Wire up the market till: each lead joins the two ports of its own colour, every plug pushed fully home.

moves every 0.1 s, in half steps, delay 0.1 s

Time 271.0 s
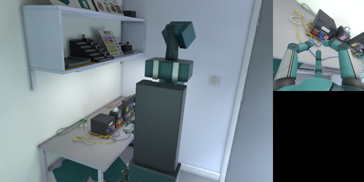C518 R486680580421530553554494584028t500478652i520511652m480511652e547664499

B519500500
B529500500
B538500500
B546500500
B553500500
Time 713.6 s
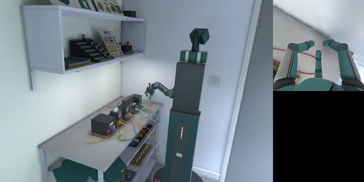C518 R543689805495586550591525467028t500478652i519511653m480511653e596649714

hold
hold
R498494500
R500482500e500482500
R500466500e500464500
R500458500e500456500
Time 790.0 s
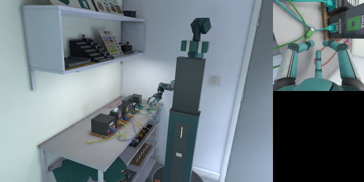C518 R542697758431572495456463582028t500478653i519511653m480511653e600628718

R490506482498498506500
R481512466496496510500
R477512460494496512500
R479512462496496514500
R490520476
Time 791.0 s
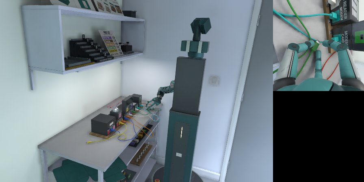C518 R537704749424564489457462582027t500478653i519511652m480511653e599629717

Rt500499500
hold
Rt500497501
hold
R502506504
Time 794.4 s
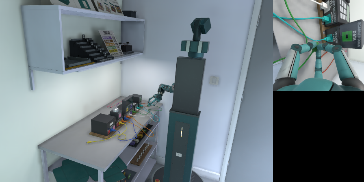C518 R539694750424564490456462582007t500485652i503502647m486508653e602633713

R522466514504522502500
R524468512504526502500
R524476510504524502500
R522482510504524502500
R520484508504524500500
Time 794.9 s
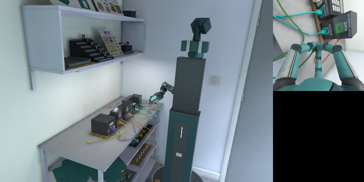C518 R544688753423564505472459587007t500485652i503502647m486508653e608639705

R512490506502516500500
hold
R500500500
hold
R496502502
R474502518498508500500
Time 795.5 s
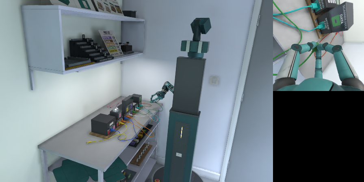C518 R547686755424563515482457589007t500485652i503502647m486508653e611641700

R451502535496516500500
R439500543494520500500
R437502541494522500500
R436502527494520500500
R440500513494516502500
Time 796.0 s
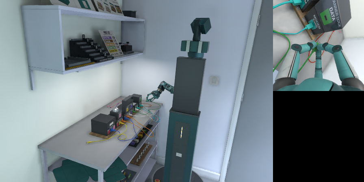C518 R534686764427564523495461592007t500485652i503502647m486508653e604636707

R462498503496508502500
hold
hold
hold
hold
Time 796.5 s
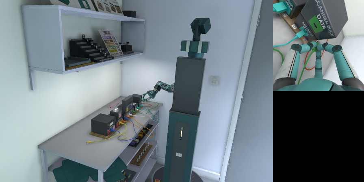C518 R525686765428564526502464593007t500485652i503502647m486508653e600634710

hold
R500504500
R500518500e500518500
R500534500e500536500
R500544500e500544498
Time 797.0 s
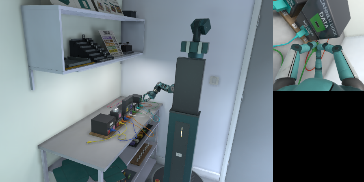C518 R526691765428564526502464593007t500485652i503502647m486508653e600637710

R500540500e500542500
R500532500e500538498
R500518500e500522498
hold
hold
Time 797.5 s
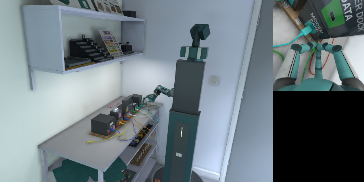C518 R526697765428564526502464593007t500485652i503502647m486508653e600645710

hold
hold
R494508502498504496500
R488514504498508492500
R490514502498506494500
R496512500
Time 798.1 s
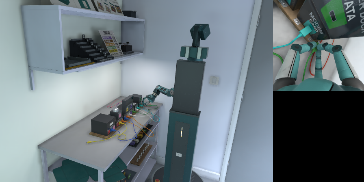C518 R524699766431567528504465593007t500485652i503502647m486508653e598644710

R500508500
R502504500t500507497m510494495
Rt500502499m503498499
Rt500499500m499500500
Rt500499500i501501500m499501500
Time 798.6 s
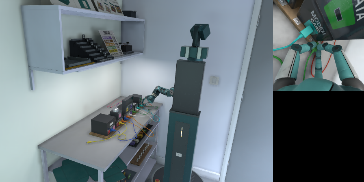C518 R524701766432567528504465594007t500484652i503502647m485508653e598644711

Rt500498499i502501500m499501499
Rt500498499i503502500m499501499
Rt500499500
hold
hold
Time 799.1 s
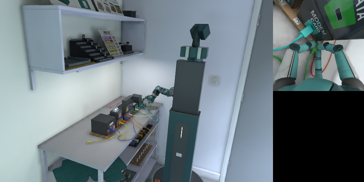C518 R524701766432567528504465594013t500481652i506503647m483510652e598644711

hold
hold
R506504500504492504500
R514508498508484510500
R518514496508482514500
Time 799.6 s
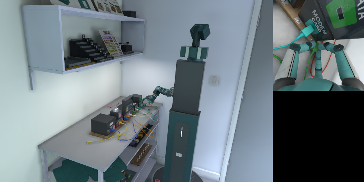C518 R525701766427564526500462593013t500483652i506504647m483510653e599644711

R514520496506482514500
R506512500504488510500
Ri498499500
Ri497498499
Ri496498499
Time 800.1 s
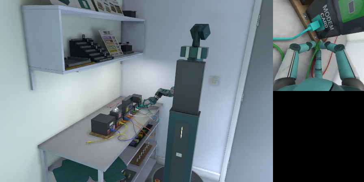C518 R527703765421557521495459591015t500482652i509505648m483510652e600643713

R500504500500498500500t500501500i507504504m502499500
R502506500500488502500t500502499i504502503m503498499
R502506502500478504500t500505498i499500501m507496497
R502502502500484504500t500505498i495497498m507496496
R502500500500494502500t500505498i494497497m507496496
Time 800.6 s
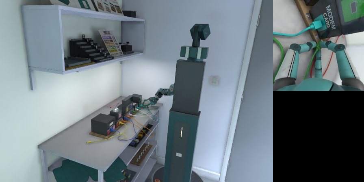C518 R527704765417555513487458590015t500484652i512507651m485509652e599639718

Rt500506497i493496496m508496496
Rt500507497i492495496m509495496
Rt500506498i494496497m507496497
R500502500
R502504500500500504500
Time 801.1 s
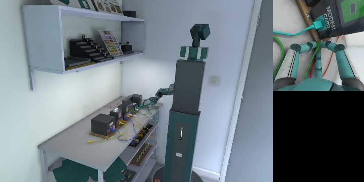C518 R527704765417554512486458590014t500484652i512507651m486508652e598637720

R502504500502500510500t500506497i493496496m508495496
Rt500507496i491495495m509495495
Rt500509496i490494495m512493494
Rt500510496i489494494
hold
R502498498
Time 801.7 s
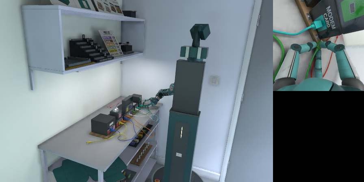C518 R527704765414550513488457589013t500485652i511507651m486508652e599637721

R506492498m513493493
R514482498
R522470498t500506497i494497497m509495496
R526460496
R526456494
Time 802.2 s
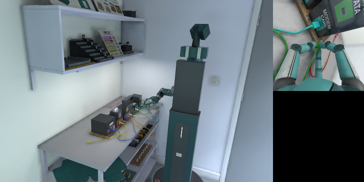C518 R531699765415551513488457589012t500485652i510506650m486508652e602642716

R516472496t500508497i493496497m510494495
Rt500509496i492495496m512493494
Rt500508496i493496496m510494494
Rt500507497i494497497m509495496
R502498498500502502500
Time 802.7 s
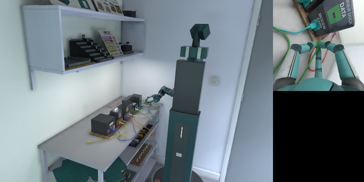C518 R534695764415551513488457589012t500485652i510506651m486508652e605645713

R512488482500514500500
R523478464500528500500
R513474454502534500500m510494495
R495470452502536500500t500508496i492496495m511493494
R481470454500536500500t500509495i491495494m512493493
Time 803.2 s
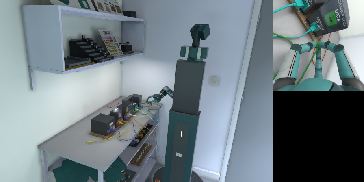C518 R537690757419551530506456590012t500484652i510506651m486508652e611653698

R475470458500536502500t500510495i490494494m513492493
R459468465500536502500t500507497i494497497m509495495
R442468471502534502500t500506497i495497497
R456478483502522502500
R482492494500510502500t500507497i494496497
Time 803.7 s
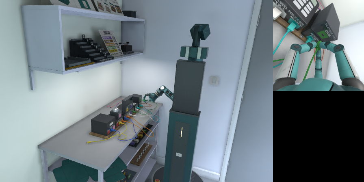C518 R526681748433550555535456582012t500484652i510506650m486508652e613658682

Ri494497497
hold
hold
hold
R492502502504498504500
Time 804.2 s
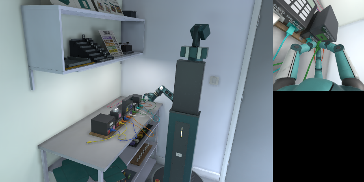C518 R525681748434550557538456582012t500484652i510506651m486508652e612658681

R486502506508498506500t500506497i495497497m508495496
R488502506m507495496
R490500504i496497498
R494500502m507495497
R496498502t500505498
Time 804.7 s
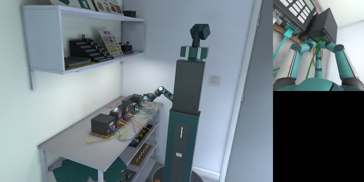C518 R522681749433546558538454580013t500484652i510506651m486508652e612658681

R496498500
R498500498500498500500
R500500502502490502500
R500502508502482504500
R502504510502478506500
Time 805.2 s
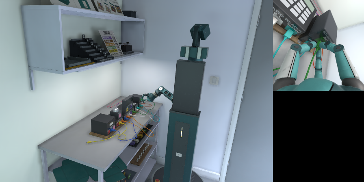C518 R522681749428545553533454583012t500484652i510506650m486508652e611657683

R502502510504476506500t500507497i495497497m508494495
R500502510504476506500t500508497i495497497m509494495
R500502510504478504500m510493495
R498502508502486502500t500508496m510493495
Rm510493495
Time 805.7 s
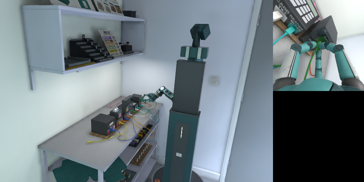C518 R523682751417540540519453586011t500484652i508505650m486508652e610656688

Rm510493495
hold
hold
hold
R496504502t500510495i494496496m512492493
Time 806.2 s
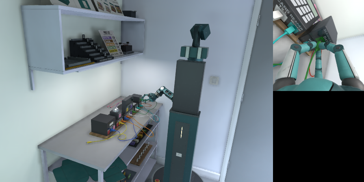C518 R523682751417540539518453586011t500484652i508505650m486508652e610656689

Rt500514493i488493492m518488489
R494502500494500504500t500515493i487492492m519488488
R494500498488500506500m518488488
R494498502m518488488
R494496504498500498500t500515492m518488488
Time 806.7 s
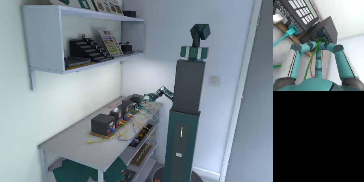C518 R522682751416539537519458589010t500485652i508505649m486508651e610656689

R496500506506500496500i488493492m518488488
R496504508514500494500m518488488
R494506504516502494500m518488488
R492506502512502494500m518488488
R490504500m518488488
